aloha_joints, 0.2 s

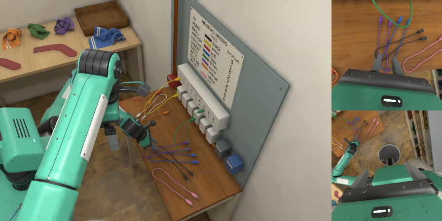R joints 160 13 -103 80 -24 107 -111, 348 6 1533, 0 0 -100, 0 -100 0, 110. L joints 34 78 -62 128 34 -57 63, 489 376 897, 55 0 -84, 0 -100 0, 30. Torso joints 690. Base. Camera 417 -467 2110, 10 66 -74, 99 -16 -1
[0.591, 1.364, -1.077, 2.241, 0.597, -1.001, 1.103, 0.27, 2.788, 0.223, -1.802, 1.388, -0.413, 1.862, -1.941, 1.00, 0.690, 0.000, 0.000, 0.000]

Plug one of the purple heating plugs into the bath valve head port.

[0.592, 1.292, -1.132, 2.123, 0.489, -0.874, 1.078, 0.27, 2.788, 0.224, -1.802, 1.390, -0.413, 1.861, -1.941, 1.00, 0.691, 0.000, 0.000, 0.000]
